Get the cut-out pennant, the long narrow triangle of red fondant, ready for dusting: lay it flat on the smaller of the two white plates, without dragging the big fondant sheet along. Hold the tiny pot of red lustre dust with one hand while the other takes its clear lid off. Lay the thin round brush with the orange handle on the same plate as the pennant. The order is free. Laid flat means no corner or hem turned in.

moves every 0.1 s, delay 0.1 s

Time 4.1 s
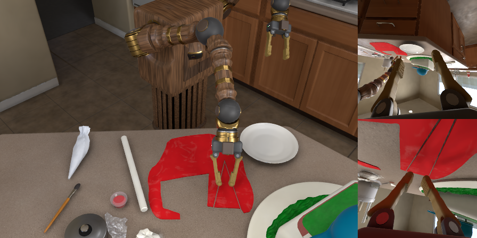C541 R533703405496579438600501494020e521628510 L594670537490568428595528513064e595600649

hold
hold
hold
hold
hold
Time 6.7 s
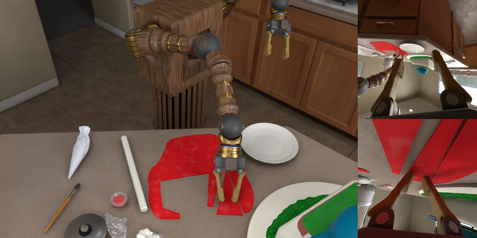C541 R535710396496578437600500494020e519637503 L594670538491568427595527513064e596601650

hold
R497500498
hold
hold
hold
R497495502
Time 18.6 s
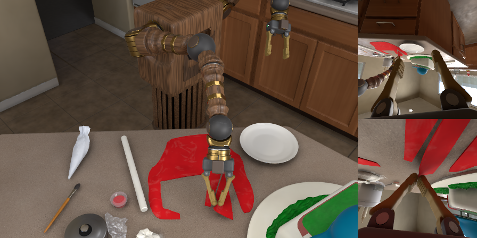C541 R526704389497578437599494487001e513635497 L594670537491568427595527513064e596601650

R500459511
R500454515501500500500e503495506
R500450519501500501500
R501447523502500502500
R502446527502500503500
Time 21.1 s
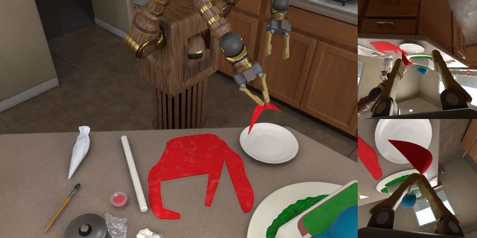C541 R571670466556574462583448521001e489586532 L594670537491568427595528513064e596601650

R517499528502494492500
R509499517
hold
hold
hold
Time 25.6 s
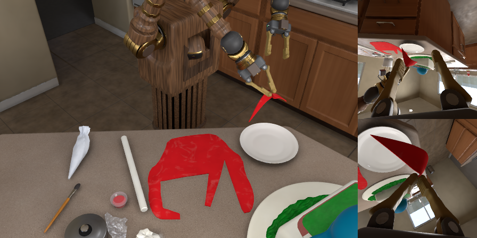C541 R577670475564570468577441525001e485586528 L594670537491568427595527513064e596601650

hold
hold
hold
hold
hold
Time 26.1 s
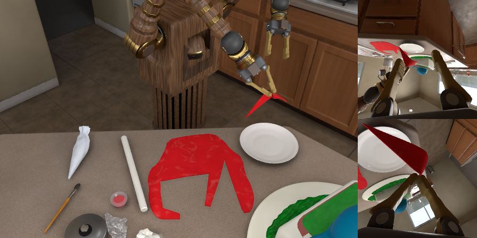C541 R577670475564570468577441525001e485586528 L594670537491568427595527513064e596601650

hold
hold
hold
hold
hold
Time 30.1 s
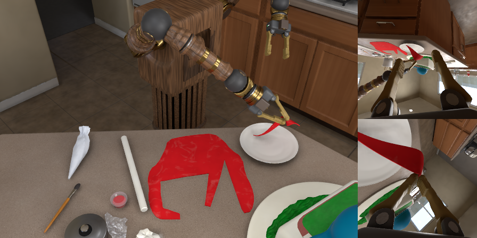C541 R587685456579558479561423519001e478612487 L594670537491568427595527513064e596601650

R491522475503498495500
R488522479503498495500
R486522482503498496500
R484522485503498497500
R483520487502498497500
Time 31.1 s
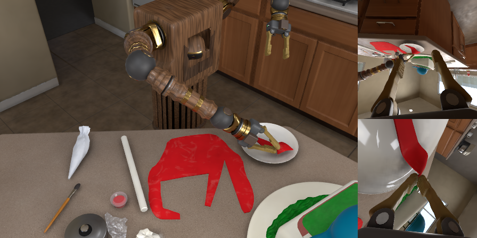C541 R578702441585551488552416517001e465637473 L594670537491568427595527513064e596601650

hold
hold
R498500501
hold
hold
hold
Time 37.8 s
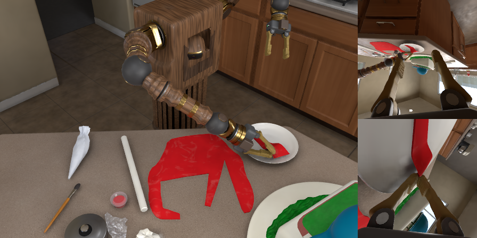C541 R576705440586550489552416516000e463640472 L594670537491568427595527513064e596601650

hold
hold
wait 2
R496500501
R489496502
R481491503
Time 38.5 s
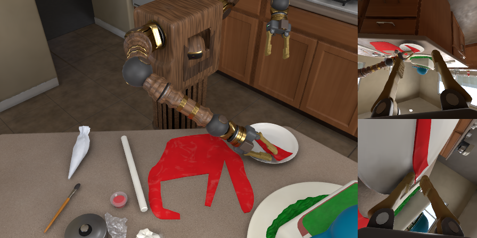C541 R576705439586550489551416516014e463641472 L594670537491568427595527513064e596601650

R475485503
R475479504499499502506
R479476505496496506500
R483474504493492511511
R486472503491490514500
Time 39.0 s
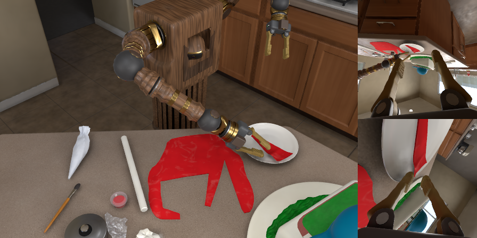C541 R568699440584553490553418519023e457631474 L594670537491568427595527513064e596601650

R488470502490490515505
R489471501490491515500
R490474501491492514500
R493481501493494510500
R495489501
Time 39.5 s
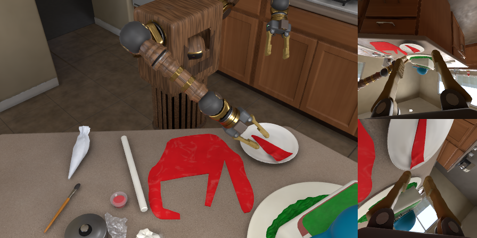C541 R564690441575565493563431535030e463615482 L594670537491568427595527513064e596601650

hold
hold
hold
hold
hold
Re510516491
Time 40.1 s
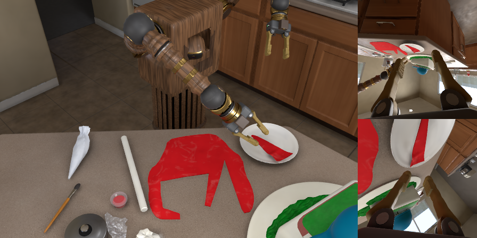C541 R564687440572569493565435540030e465612485 L594670537491568427595527513064e596601650

Re505520487
Re501524484
R498499501e500526484
R498499501500500500500e500528484
Re500529484
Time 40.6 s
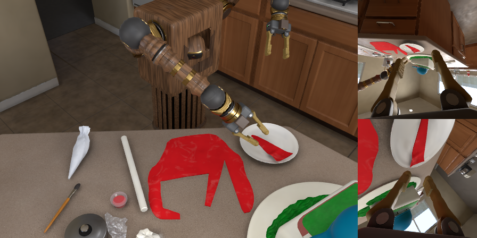C541 R564687441572569493565435540030e462615482 L594670537491568427595527513064e596601650

Re500530484
R498498502e500531484
Re500532484
Re501533485
R498503503496501504500
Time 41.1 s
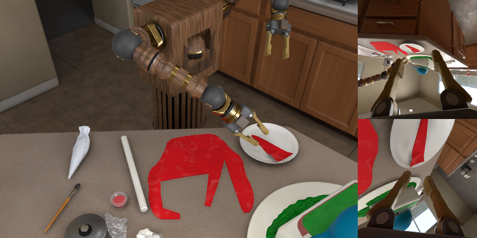C541 R564687441572569493565435539030e456622478 L594670537491568427595527513064e596601650

R498509506492503509500e526499501
R498514509487504514500
R499516511485504516500
R498516510485504516500
R497517510485504517500
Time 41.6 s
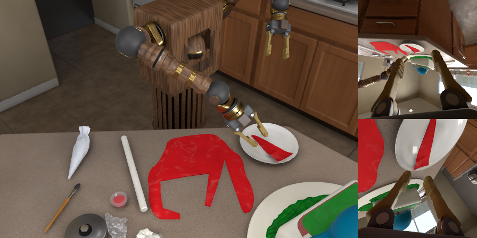C541 R564692443562576482575450544030e465614483 L594670537491568427595527513064e596601650

R497517510485505517500
R497516510484505517500
R497516511484505517500
R497516511484504517500
R498516511485504517500
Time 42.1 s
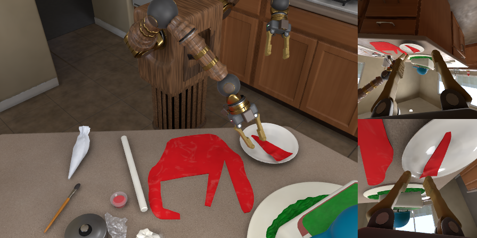C541 R563699446542583462586478546030e491602503 L594670537491568427595527513064e596601650

R498515510486504516500
R499511508489503512500
hold
hold
hold
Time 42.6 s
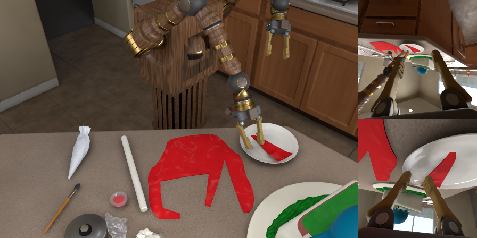C541 R563704448526582449590499544030e507604518 L594670538491568427595527513064e596601650

hold
hold
R507501509499495500489
R516503515499490500479
R524504521499486500500
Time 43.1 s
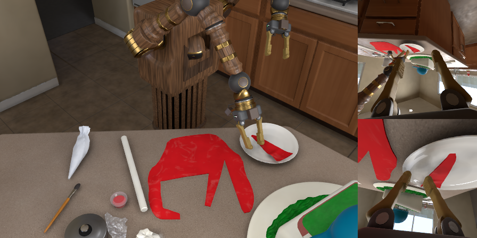C541 R563704448526581448589500545026e508604519 L594670537491568427595527513064e596601650

R527504522499486500500
R522506519500488499500
R514509514500491499500
R507511509
R502511506
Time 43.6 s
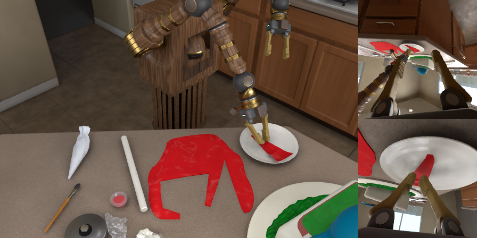C541 R572706455534581452581500558009e511606520 L594670537491568427595527513064e596601650

R500508505500499500503
R500505504500499500503
R502503501500500500497
R504503497
R506503494
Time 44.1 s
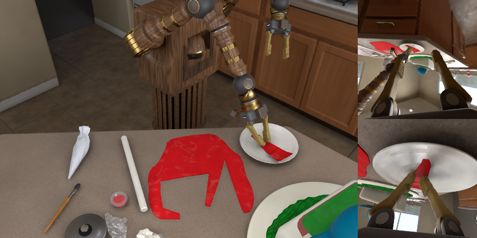C541 R573708455535581453580500560010e513608521 L594670538491568427595527513064e596601650

R506502492500500500505e492520461
R506502491e492521461
R506502490e493522463
R506502490
R506502492
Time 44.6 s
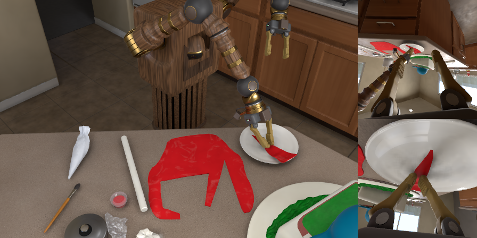C541 R576708452535581453580500560005e511610514 L594670538491568427595527513064e596601650

R504502494
R502502498
hold
hold
hold
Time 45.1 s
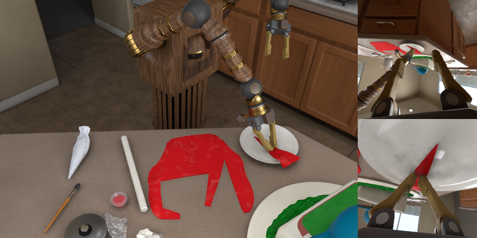C541 R578708449535581453580500560005e509612510 L594670538491568427595527513064e596601650

R498502505
R496502509
R494502512
R493502514
R492503515
R492503514
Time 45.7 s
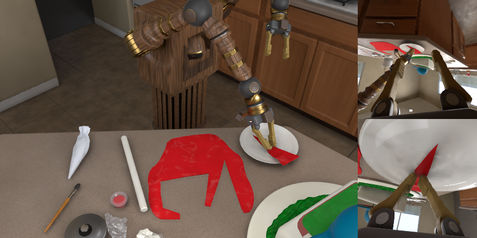C541 R577708451535581453580500560006e511610513 L594670537491568427595527513064e596601650

R492503515
R492503514
R494503512
hold
hold
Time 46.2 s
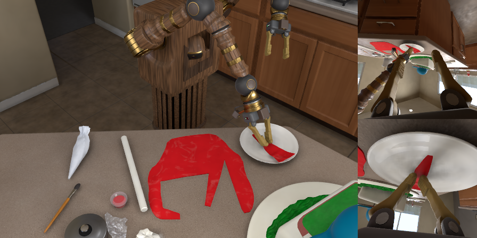C541 R574708455535580452580500560006e513608520 L594670538491568427595527513064e596601650

hold
hold
R500503502
R501503499
R503502497
R504502495
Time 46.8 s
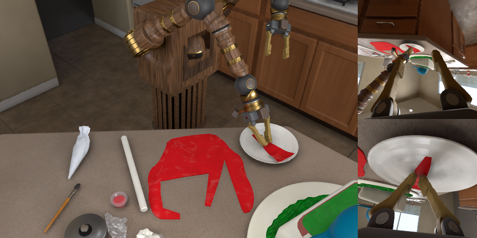C541 R574708455535581452580500560005e512609519 L594670538491568427595527513064e596601650

R505502495
R504502495
hold
hold
hold
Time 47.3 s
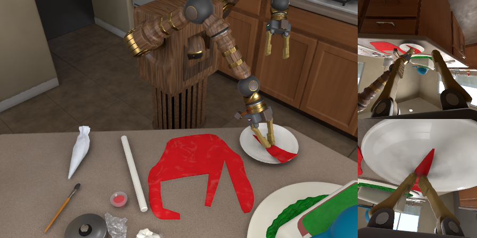C541 R576708452535581453580500560005e511610515 L594670538491568427595527513064e596601650

hold
R500487502
R499471501
R497453500
R491445499500499500506e463490470
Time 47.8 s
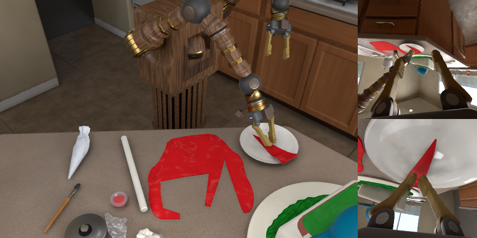C541 R577702451535581453580500560006e506607513 L594670537491568427595528513064e596601650

R477449493501498501500e455491466
R461459485502497502507e449494461
R446474478503496503500e445500459
R437486475503495503506e443506458
R431495473503495503500
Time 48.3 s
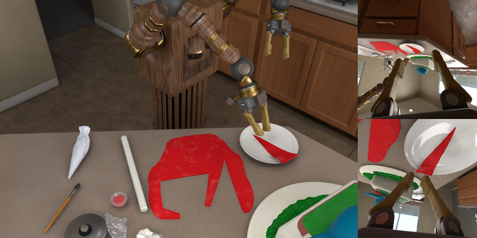C541 R565687446535583455578501562020e489599505 L594670537491568427595528513064e596601650

R429498472503494503507
R428499472503494504500
R428500472504495504506
R428500472504495504500e441531468
R429500472504495504506e443534472
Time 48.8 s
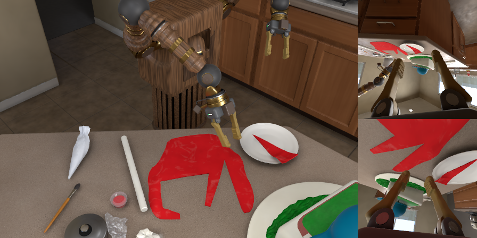C541 R535687433534586463573501568035e456602492 L594670537491568427595528513064e596601650

R428500471503495504500e447536476
R427499471503495504506
R427499472503495504500
R426499472504495504506
R426499472504496504500
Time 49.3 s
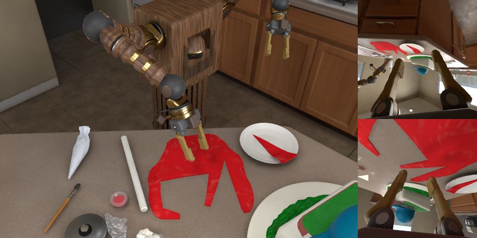C541 R507687421532590469567501574053e431614488 L594670537491568427595528513064e596601650

R426498472504496504506
R425498473503496504500e483531491
R425498473503495504507
R425500473503495504500
R425503474503495504500
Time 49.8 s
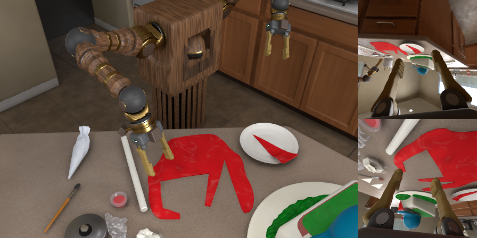C541 R480687409530592477562500578066e418627487 L594670537491568427595527513064e596601650

R429512475503497504500
R434521477
R445525482
R458523487
R472515494
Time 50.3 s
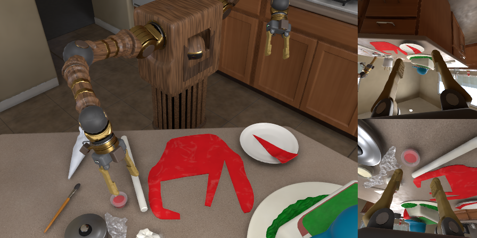C541 R458694399529594481559498581066e416635485 L594670537491568427595527513064e596601650

hold
hold
hold
hold
hold
R496506504499506500500
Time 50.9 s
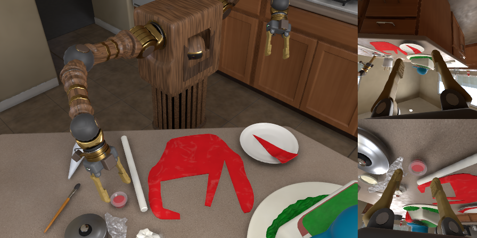C541 R454698397528594480560499580066e416637484 L594670537491568427595527513064e596601650

R495514503499510501500
R495519503499511501500
R495519504
R496517505
R496515506
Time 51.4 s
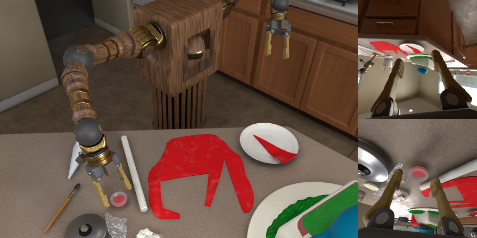C541 R453704397525594477567500574066e416638484 L594670537491568427595527513064e596601650

R496509505
R496504505
R497500505
hold
hold
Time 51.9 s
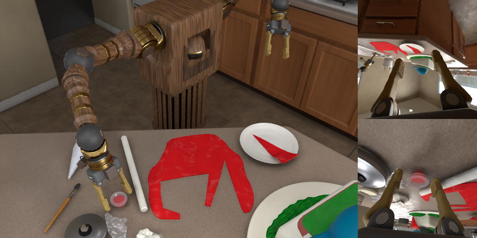C541 R453708397525594477568501574066e416640483 L594670537491568427595527513064e596601650

R497497505500501500480
hold
hold
hold
hold
R496497506499500500494
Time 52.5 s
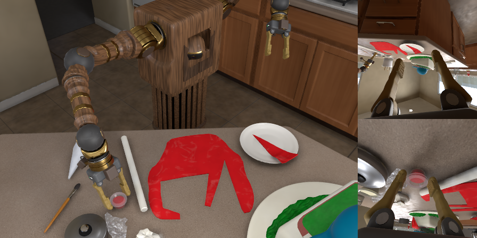C541 R453708396525594477568500573050e416640483 L594670537491568427595527513064e596601650

R496495506e511500493
R496484506e511497493
R497470506 L497499500499501500500
R499459507 L489500492497502500500
R503454510 L479500482494504499500
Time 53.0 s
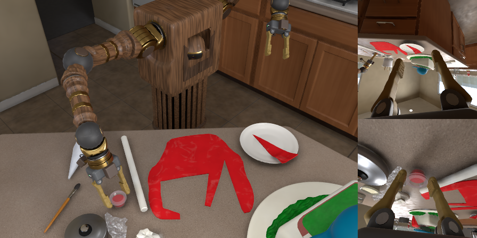C541 R453705397525594476568501573050e415640484 L594670537490568427595527513064e596601650

R511455517500499500500 L466500468489507498500
R521459525500498500500 L455499457486509498500
R531465534500496500500 L448499451483511498500
R539471540501495501500e512476502 L445499448482511498500
R544476542502495501500e513484498 L444499447482511498500
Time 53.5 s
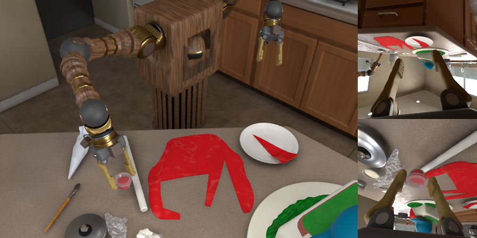C541 R460689402525594476566501575050e413632488 L582670525485558420596526501064e592596635

R544481544503495501500e510500493 L443499447482512498500
R546480545502495500500e511501492 L443499447481512498500
R547480545500495499500e516490494 L443499447481512498500
R548479545499494499500e524473497 L443498447481511498500
R548479545499494499500e530461500 L443498448481511498500
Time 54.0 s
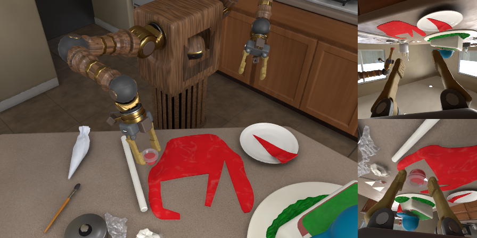C541 R481680419526594479561501580050e413629489 L560670501473537411596520479064e581596603

R548477545499495498500e534455503 L443498448481511498500
R547476544499495498500e539453504 L443498448481511498500
R548475544499495498500e542454505 L443498448481511498500
R548475543499495498500e544459504 L444497449481511498500
R547478542500495499500 L447498453483511499500
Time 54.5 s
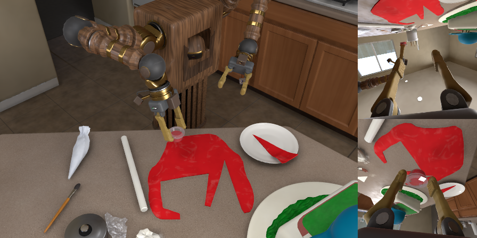C541 R498674434527594480555502583050e419616493 L541670482461518409592511463064e576605585

R544482540501495499500 L452498458484510499500e495556458
R535486532501496499500 L463498468488507499500e502551468
R525490523501497499500 L475498479491505499500e506542478
R513494514 L486497490e507530487
L493498496e507521492
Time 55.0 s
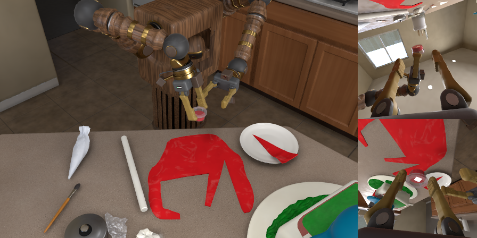C541 R514667448529594482550501586050e428605496 L525670466451502413587501451064e572621571

hold
hold
R498499502
hold
hold
Le517521498
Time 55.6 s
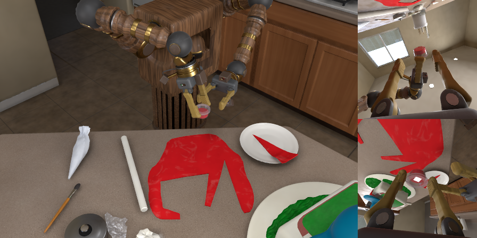C541 R516666449530594482550500587050e429604497 L523670464450500414586499450064e572623569

Le528532500
L498499503e536540502
L497498503e537547502
L495497501e531547501
L491497491
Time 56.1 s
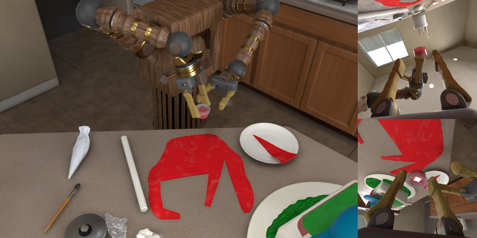C541 R516666449530594482550500587050e429605497 L523670464450500413587500450064e580630570

L488498482
L483498475
L482498474500501501500
L482498475
L482498478
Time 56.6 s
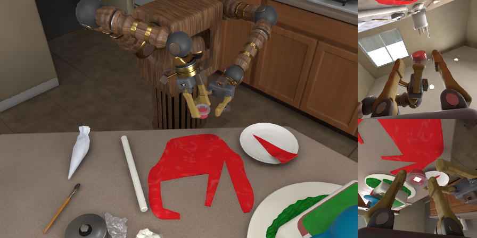C541 R516666449530594482550501587050e429605497 L519670455449500414586500449064e580640567

L483498482e482533485
L484498487e485531488
L489499494e490524492
L493498500499500500500e494517495
L495498505e498513497
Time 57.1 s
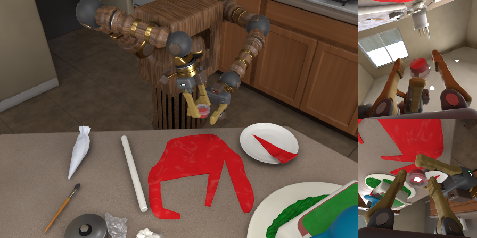C541 R516666449530594482550501587050e429605497 L515670446449500414586500449064e573648562

L495498507
hold
L496498508500500500468
hold
L496498508
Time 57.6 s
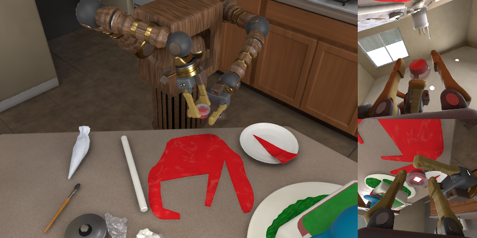C541 R516666449530594482550500587050e429605497 L515670446449500414586500449051e572649561

hold
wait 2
L496498508500500500495
hold
R498498501
R498496501
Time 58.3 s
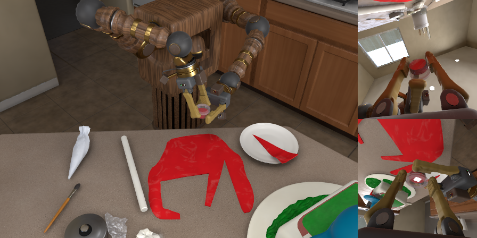C541 R516666449530594482550500587050e429605497 L515670446449500414586500449036e572649561

R498493501
R498491502
R498488502
R498484502 L496501508
R498479501
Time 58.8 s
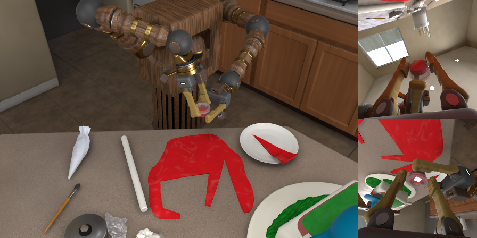C541 R516664449530594483550500587050e429604497 L515669446449500414586500449036e572648561

R498476501
R498476502
R498484502
hold
hold
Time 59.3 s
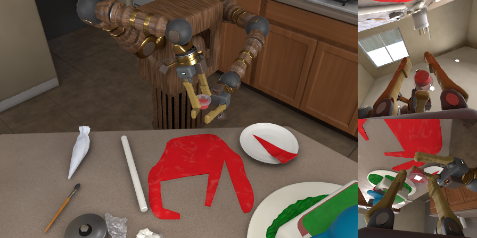C541 R516656449530594482550501587050e430602499 L515670446449501414586500449031e572649561

hold
R499500502 Le498504498
L496498508500500500529
hold
hold
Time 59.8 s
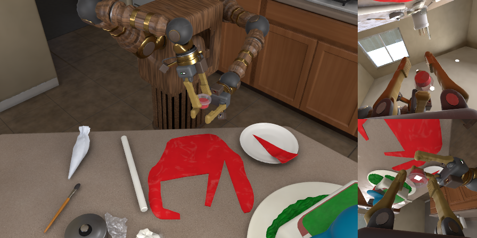C541 R516656449530594482550501587050e430602499 L515670446449501414586500449041e572648561

hold
L496496507
L496487507499499500500
L495477507
L495470508499498500500
